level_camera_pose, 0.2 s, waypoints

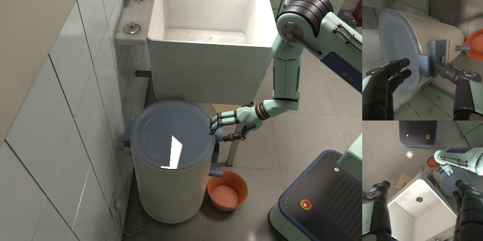R 395 432 836, 0 100 0, -74 0 -67, 152, tips 0 -92 177, 15 90 178, -15 90 178. L 185 927 689, -68 73 3, 73 68 -4, 60, tips 0 42 177, 15 -40 178, -15 -40 178. Camera 1509, 3 78 63, 100 -3 0
R599608459500600500426500433152t500500500i500500500m500500500 L546732422432573503573568496060t500500500i500500500m500500500

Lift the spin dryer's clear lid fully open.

L542732422432573503573568496060
